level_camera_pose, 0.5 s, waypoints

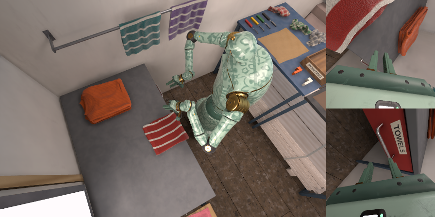R 65 1278 733, -76 63 -12, -63 -77 -4, 43. L 26 1127 456, -73 65 22, -62 -76 19, 16. Base. Camera 1996, 1 93 37, 100 -1 0
R516819433424563488437423496043 L507782364427565522438424519016 B500500500

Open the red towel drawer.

R507825434420542458462409481048
